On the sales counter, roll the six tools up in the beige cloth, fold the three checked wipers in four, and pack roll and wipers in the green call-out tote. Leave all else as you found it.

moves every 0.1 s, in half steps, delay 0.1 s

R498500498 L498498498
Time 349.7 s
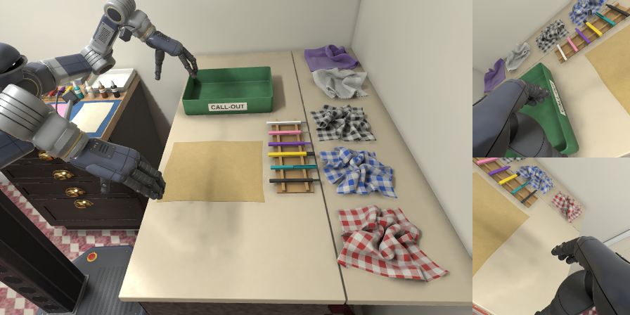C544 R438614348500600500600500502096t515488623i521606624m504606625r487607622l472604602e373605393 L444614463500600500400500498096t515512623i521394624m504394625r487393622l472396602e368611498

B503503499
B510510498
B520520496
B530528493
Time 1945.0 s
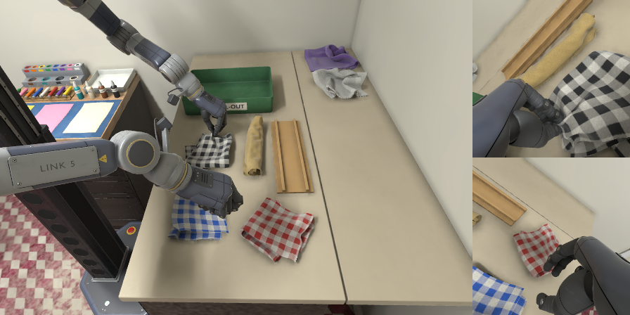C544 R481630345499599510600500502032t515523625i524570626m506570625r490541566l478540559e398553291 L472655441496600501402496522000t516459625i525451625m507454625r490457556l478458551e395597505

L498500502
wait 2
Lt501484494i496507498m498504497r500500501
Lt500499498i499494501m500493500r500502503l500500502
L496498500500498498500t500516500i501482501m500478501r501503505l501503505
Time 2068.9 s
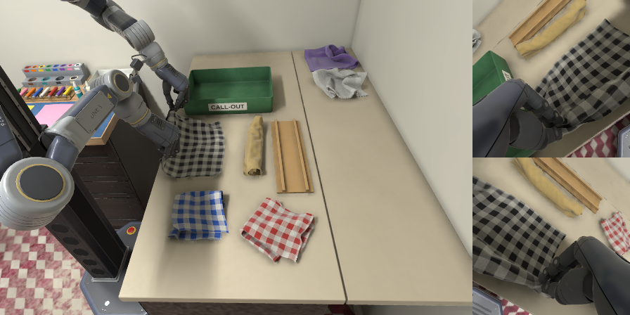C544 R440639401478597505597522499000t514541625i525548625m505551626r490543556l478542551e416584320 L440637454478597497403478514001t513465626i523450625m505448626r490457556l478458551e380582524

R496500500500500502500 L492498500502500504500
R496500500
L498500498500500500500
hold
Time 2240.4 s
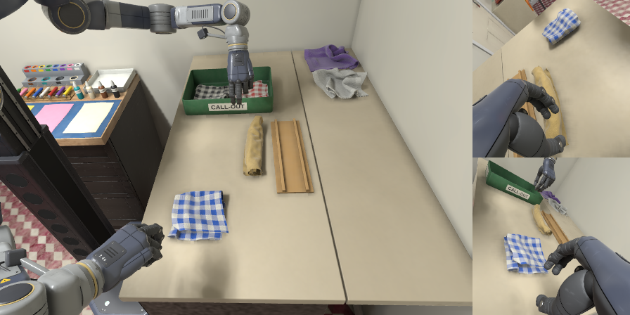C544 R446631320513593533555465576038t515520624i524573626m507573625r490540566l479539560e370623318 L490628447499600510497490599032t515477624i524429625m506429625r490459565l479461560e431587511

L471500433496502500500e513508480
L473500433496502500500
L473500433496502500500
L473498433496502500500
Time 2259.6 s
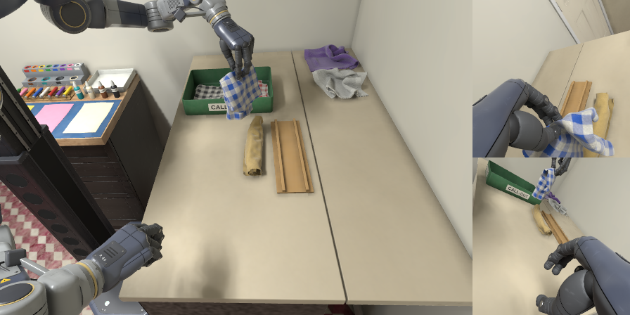C544 R446631320513593533555465576038t515520624i524573626m507573625r490540566l479539560e370623318 L496601439511599488432516571000t514461624i523447625m506445625r490457556l478458551e425586518

L524492551496484498500
L524494551498482496500
L524494551498482496500
L524494551498484498500
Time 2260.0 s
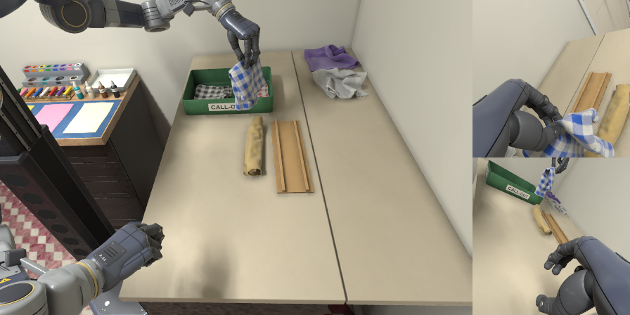C544 R446631320513593533555465576038t515520624i524573626m507573625r490540566l479539560e370623318 L502599449514598487424519563000t514461624i523447625m506445625r490457556l478458551e422586520

L522494547498486498500
L522496545498486496500e492494510
L522498545498486496500
L522498545498486496500
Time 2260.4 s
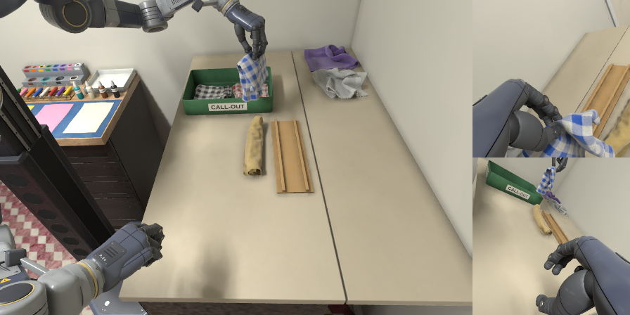C544 R446631320513593533555465576038t515520624i524573626m507573625r490540566l479539560e370623318 L507598460517598487418522553000t513461624i523447625m506445625r490457556l478458551e419586522

L520498543498486496500
L520500543500486496500
L520500543500488496500
L520498543498488496500
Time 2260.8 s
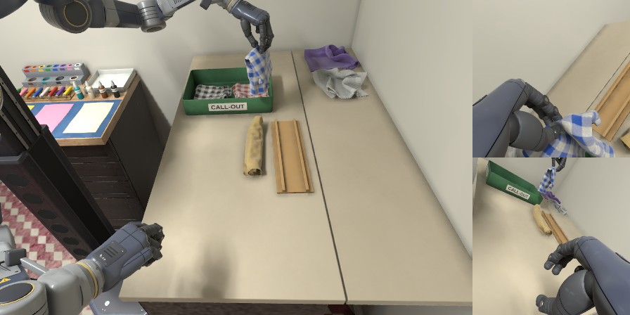C544 R446631320513593533555465576038t515520624i524573626m507573625r490540566l479539560e370623318 L513598470521597488413524544000t513461624i523447625m506445625r490457556l478458551e418587523

L522498543498486496500
L522498541498486496500
L520498541498488496500e498494504
L520500543500488496500
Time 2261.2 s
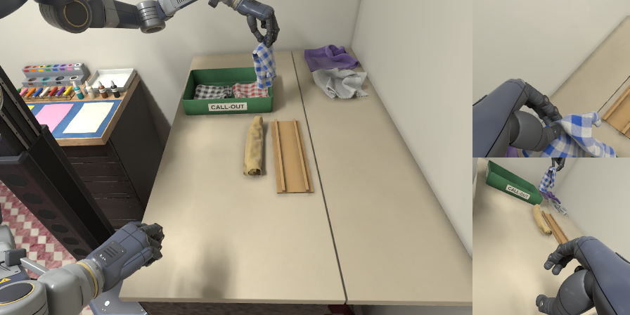C544 R446631320513593533555465576038t515520624i524573626m507573625r490540566l479539560e370623318 L518598479525596489410527535000t513460624i523447625m506445625r490457556l478458551e417588523

L520498543500486496500
L520498541498486496500
L520498541498488496500
L520500541498488496500
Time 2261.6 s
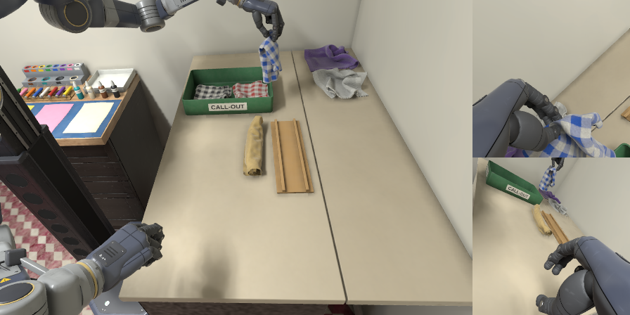C544 R446631320513593533555465576038t515520624i524573626m507573625r490540566l479539560e370623318 L524598490529595491408530524000t513460624i523447625m506445625r490457556l478458551e417587524

L519500537500488496500
L517502533500490496500
L513502527500492496500
L509504520500494496500
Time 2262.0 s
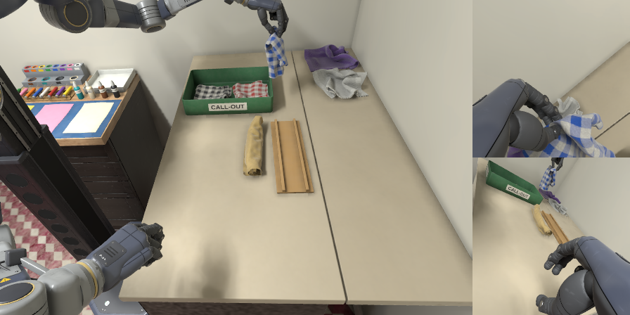C544 R446631320513593533555465576038t515520624i524573626m507573625r490540566l479539560e370623318 L529599497532595492407533517000t513460624i523447625m506445626r490457556l478458551e417587523

L504502512500496498500
L500500504
hold
hold
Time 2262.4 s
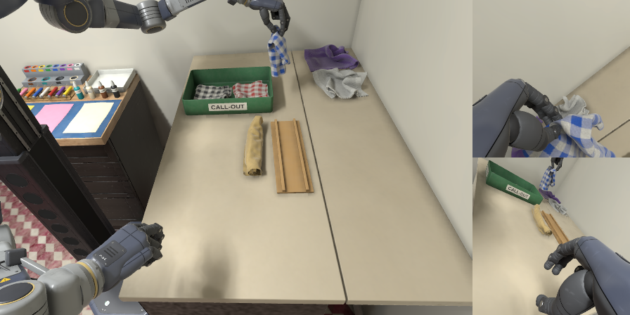C544 R446631320513593533555465576038t515520624i524573626m507573625r490540566l479539560e370623318 L530600501533594493407534514000t513460624i523447625m506445626r490457556l478458551e417587523

hold
hold
L498498498
L498498496
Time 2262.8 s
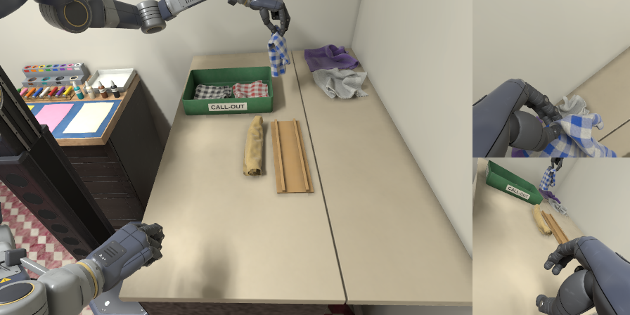C544 R446631320513593533555465576038t515520624i524573626m507573625r490540566l479539560e370623318 L530600500533594493407534514000t513460624i523447625m506445626r490457556l478458551e417587523

Le500494502
hold
hold
hold
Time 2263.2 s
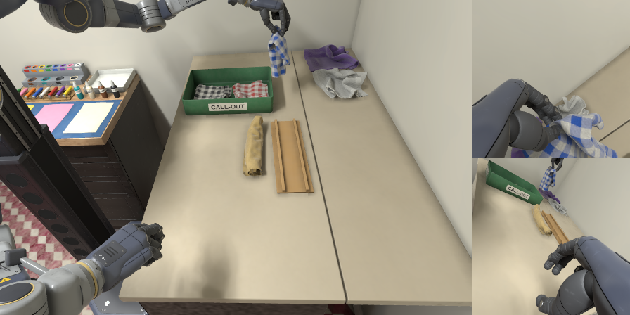C544 R446631320513593533555465576038t515520624i524573626m507573625r490540566l479539560e370623318 L530600500533594493407534514000t513460624i523447625m506445626r490457556l478458551e417587523

L502502508498498498500
L505506514498496498500
L507506518500494498500
L507506518500494496500
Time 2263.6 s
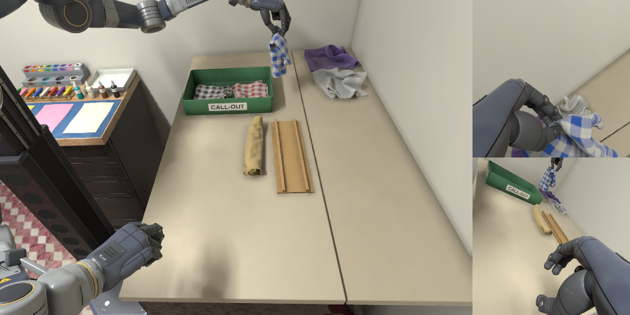C544 R446631320513593533555465576038t515520624i524573626m507573625r490540566l479539560e370623318 L531600501534594493407535513000t513460624i523447625m506445626r490457556l478458551e417587523

L507506514500496496500
L506504512500496496500
L504502508
L500502506500498500500
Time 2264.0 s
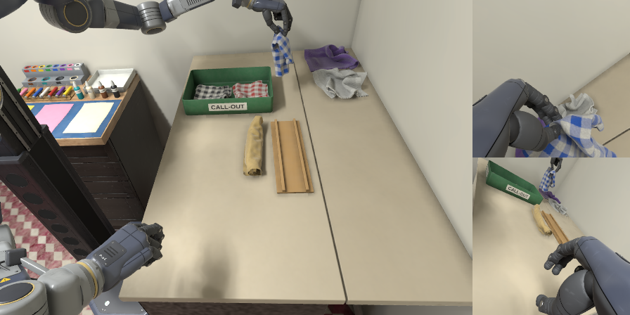C544 R446631320513593533555465576038t515520624i524573626m507573625r490540566l479539560e370623318 L534602505537593495408537509000t513460624i523447625m506445626r490457556l478458551e417588522

hold
L498498500
L498498500
hold
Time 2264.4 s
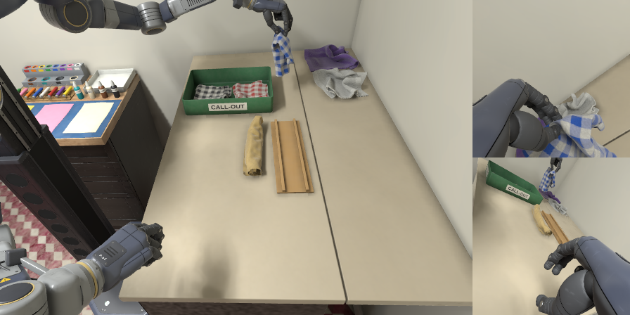C544 R446631320513593533555465576038t515520624i524573626m507573625r490540566l479539560e370623318 L534602506537593495408537508000t513460624i523447625m506445626r490457556l478458551e417588522

hold
hold
hold
hold
hold
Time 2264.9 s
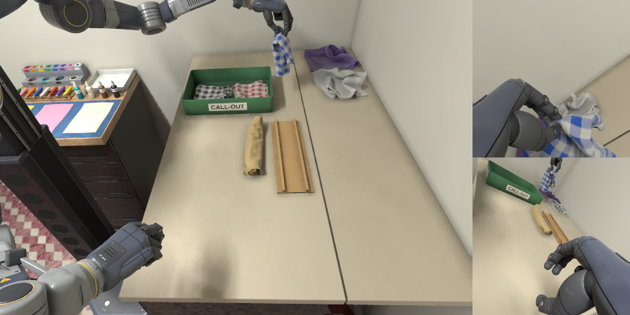C544 R446631320513593533555465576038t515520624i524573626m507573625r490540566l479539560e370623318 L534602506537593495408537508000t513460624i523447625m506445626r490457556l478458551e417588522

hold
L496500500
L496504500
L496510500
L496514500
L496516500
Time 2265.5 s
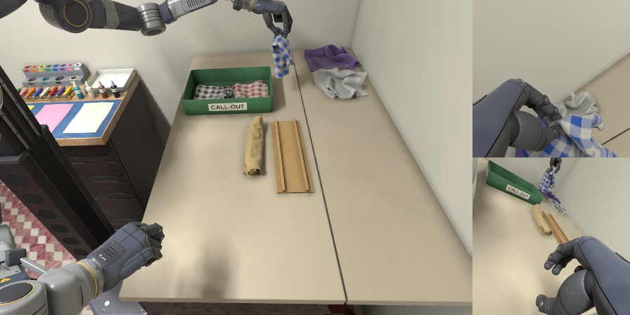C544 R446631320513593533555465576038t515520624i524573626m507573625r490540566l479539560e370623318 L534605506537593495408537508000t513460624i523447625m506445626r490457556l478458551e417590522

L496518500
L496520500
L496520500
L494520500500500498500
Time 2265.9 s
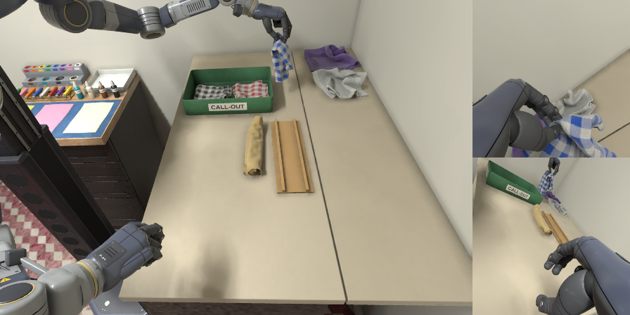C544 R446631320513593533555465576038t515520624i524573626m507573625r490540566l479539560e370623318 L533609506537593495408537508000t513460624i523447625m506445626r490457556l478458551e416592521

L494520500e494508500
L492518500
L490516500
L488516500
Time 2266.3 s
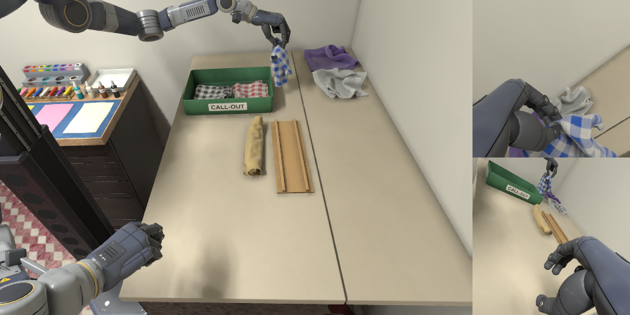C544 R446631320513593533555465576038t515520624i524573626m507573625r490540566l479539560e370623318 L532613506538593495408538508000t513460624i523447625m506445626r490457556l478458551e414594521

L486514501500500502500
L486514501
L486514499
L484514499
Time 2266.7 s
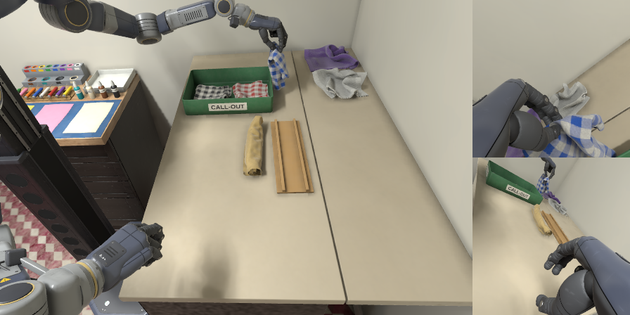C544 R446631320513593533555465576038t515520624i524573626m507573625r490540566l479539560e370623318 L530617506537593495408537508000t513460624i523447625m506445626r490457556l478458551e412597521

L484514501
L486514501
L486514499
L484514499500500502500
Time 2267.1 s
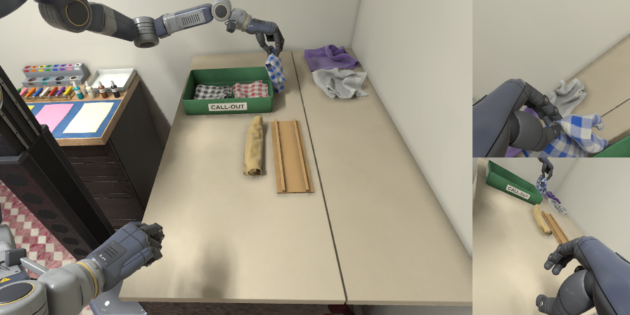C544 R446631320513593533555465576038t515520624i524573626m507573625r490540566l479539560e370623318 L527620506537593495408537508000t513460624i523447625m506445626r490457556l478458551e409600521

L484514499
L484512501
L484512501
L486512501
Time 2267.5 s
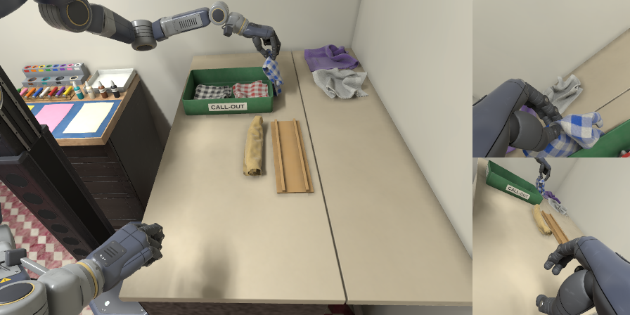C544 R446631320513593533555465576038t515520624i524573626m507573625r490540566l479539560e370623318 L524624506536593495407536508000t513460624i523447625m506445626r490457556l478458551e406602521

L486510499
L484510501
L484510501500500502500e488502504
L484510499e490502504
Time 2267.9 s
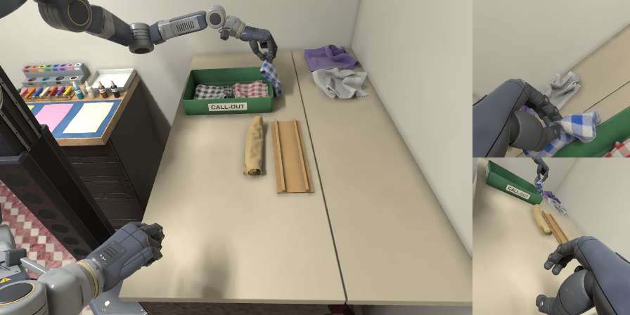C544 R446631320513593533555465576038t515520624i524573626m507573625r490540566l479539560e370623318 L521627506535593495407536508000t513460624i523447625m506445626r490457556l478458551e402604521

L484508499e488506502
L484510501
L484510501
L484508501
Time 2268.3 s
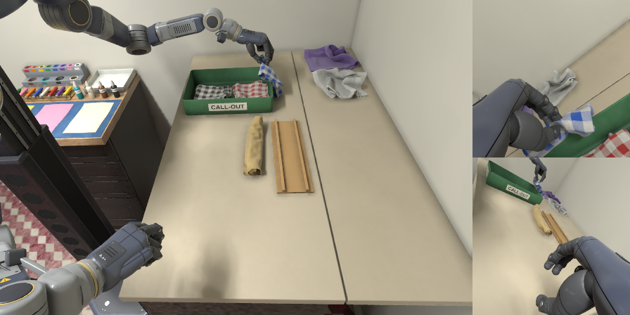C544 R446631320513593533555465576038t515520624i524573626m507573625r490540566l479539560e370623318 L518629506535593495407535508000t513460624i523447625m506445626r490457556l478458551e400606521

L484508499
L484510499500500502500
L484510501
L484510501
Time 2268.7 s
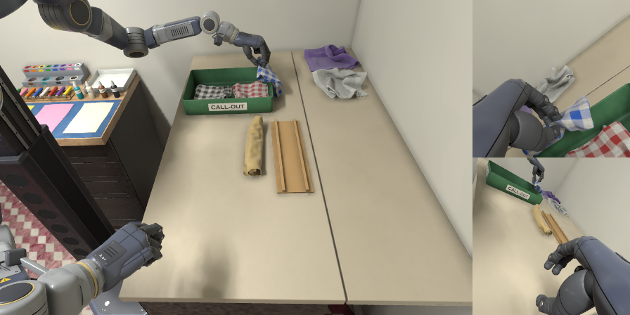C544 R446631320513593533555465576038t515520624i524573626m507573625r490540566l479539560e370623318 L514632507535594495407535508000t513460624i523447625m506445626r490457556l478458551e396608520

L484510501
L484508501
L484506501
L484506499500500502500
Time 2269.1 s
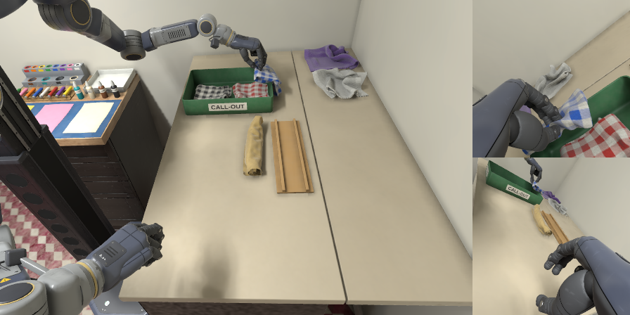C544 R446631320513593533555465576038t515520624i524573626m507573625r490540566l479539560e370623318 L512634507534594495407535508000t513460624i523447625m506445626r490457556l478458551e394610519

L484508499
L484508501
L484506501
L484506499
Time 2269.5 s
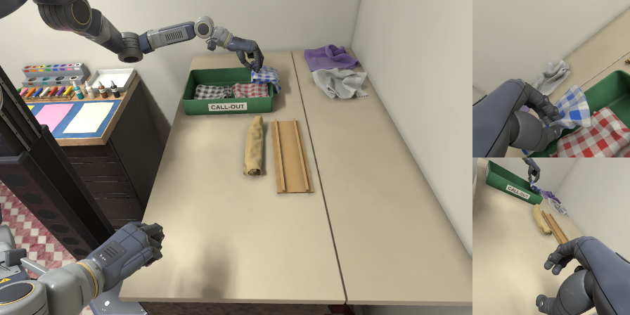C544 R446631320513593533555465576038t515520624i524573626m507573625r490540566l479539560e370623318 L509635507534594495406534508000t513460624i523447625m506445626r490457556l478458551e391612519

L484506499
L486506501502500502500
L486506501
L486506499
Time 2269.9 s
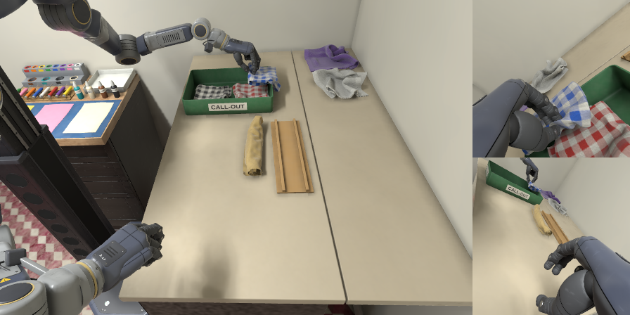C544 R446631320513593533555465576038t515520624i524573626m507573625r490540566l479539560e370623318 L506637507533594496406533509000t513460624i523447625m506445626r490457556l478458551e389613518

L488504500
L490502502
hold
L496500500
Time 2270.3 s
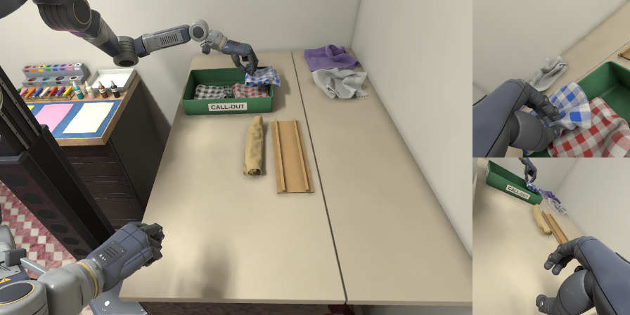C544 R446631320513593533555465576038t515520624i524573626m507573625r490540566l479539560e370623318 L504638507533594496406533508000t513460624i523447625m506445626r490457556l478458551e386614517

hold
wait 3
L494498500
L492500500
L490500500
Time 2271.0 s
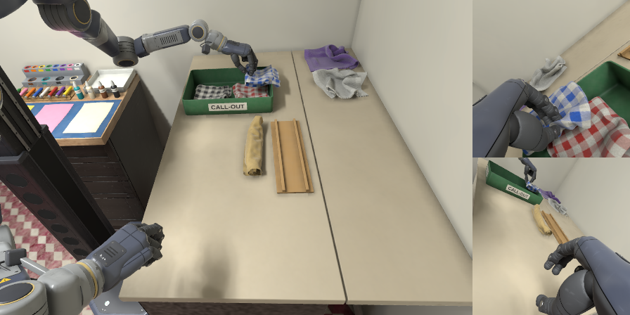C544 R446631320513593533555465576038t515520624i524573626m507573625r490540566l479539560e370623318 L503638507533594496406533508000t513460624i523447625m506445626r490457556l478458551e386615517

L486500499e492498504
L484500499
L484498499498502500500
L484500497
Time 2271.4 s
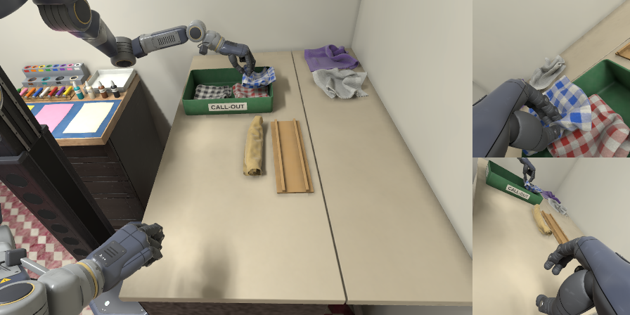C544 R446631320513593533555465576038t515520624i524573626m507573625r490540566l479539560e370623318 L501639507533594496406533508000t513460624i523447625m506445626r490457556l478458551e384615517

L486500497500500502500
L486500497
L486500499
L486500501
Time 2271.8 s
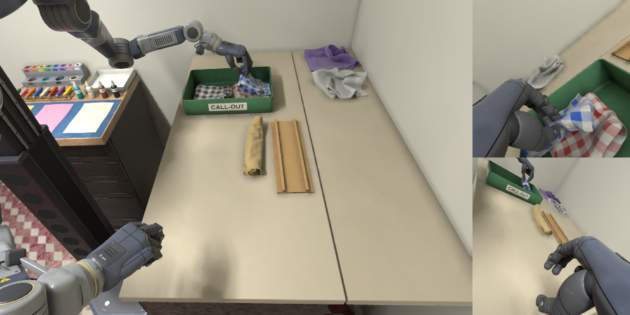C544 R446631320513593533555465576038t515520624i524573626m507573625r490540566l479539560e370623318 L498639506532595495406532509000t513460624i523447625m506445626r490457556l478458551e381616516

L486500499
L486500497
L486502497
L486504499
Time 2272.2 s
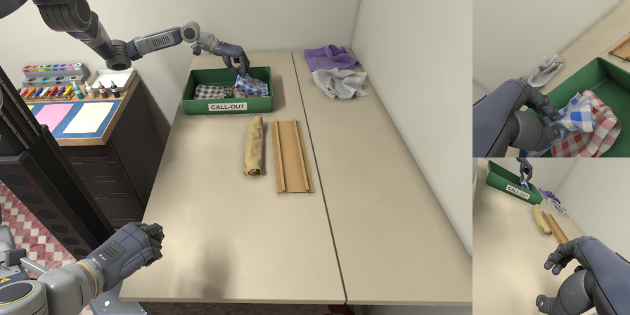C544 R446631320513593533555465576038t515520624i524573626m507573625r490540566l479539560e370623318 L495639506532595495406532509000t513460624i523447625m506445626r490457556l478458551e378617515

L488502500
L488502500
L488502500
L488502500
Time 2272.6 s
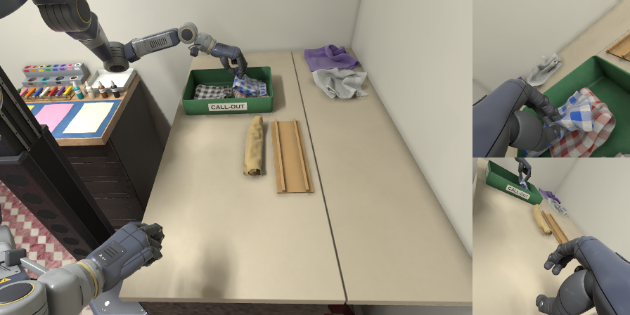C544 R446631320513593533555465576038t515520624i524573626m507573625r490540566l479539560e370623318 L493640506532595495406532509000t513460624i523448625m506445626r490457556l478458551e377618514

L488502500
L490500500
L492500500
L494500500
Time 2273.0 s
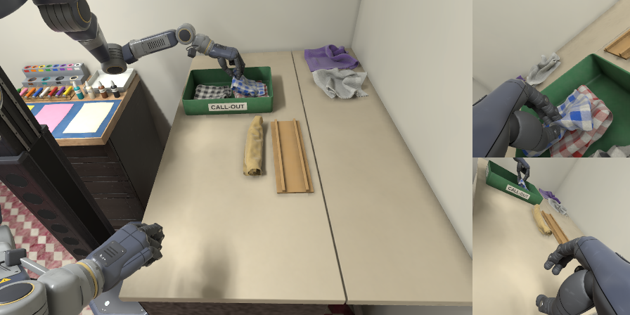C544 R446631320513593533555465576038t515520624i524573626m507573625r490540566l479539560e370623318 L491641506532595495406532509000t513460624i523447625m506445626r490457556l478458551e375619512

hold
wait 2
L498500500
L496502500
L496504500
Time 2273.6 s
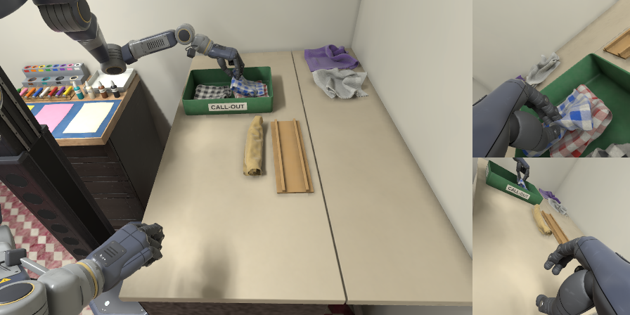C544 R446631320513593533555465576038t515520624i524573626m507573625r490540566l479539560e370623318 L490641506532595495406532509000t513460624i523448625m506445626r490457556l478458551e374619512

L496504502
L494506502
L494508500
L494508500
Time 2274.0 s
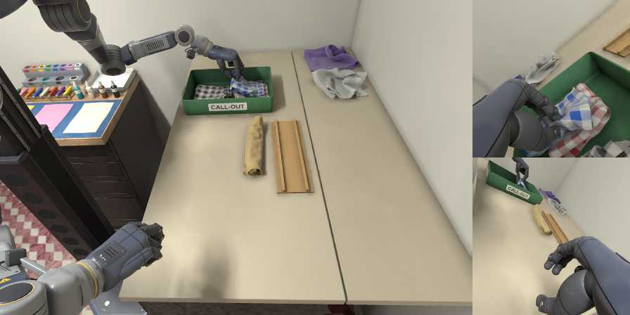C544 R446631320513593533555465576038t515520624i524573626m507573625r490540566l479539560e370623318 L490642506532595495406532509000t513460624i523448625m506445626r490457556l478458551e373620511

L492508502
L492508500
L494508500
L496508502
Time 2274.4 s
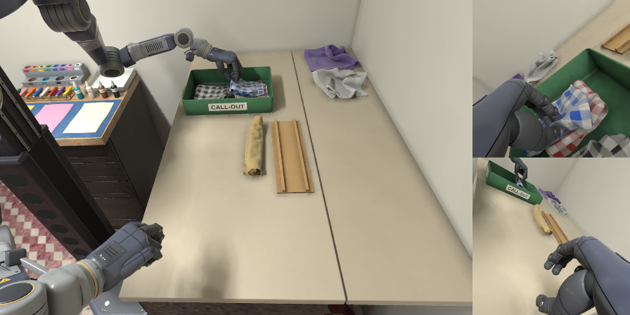C544 R446631320513593533555465576038t515520624i524573626m507573625r490540566l479539560e370623318 L489644506532595495406532509000t513460624i523448625m506445626r490457556l478458551e372621510

L494508502
L494508500
L496508500
L496508500
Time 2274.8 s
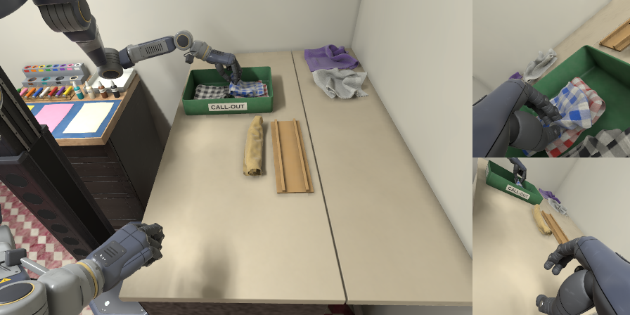C544 R446631320513593533555465576038t515520624i524573626m507573625r490540566l479539560e370623318 L488646506532595495406532509000t513460624i523448625m506445626r490457556l478458551e371622509

L496508500
L496508500
L496508500
L496506502
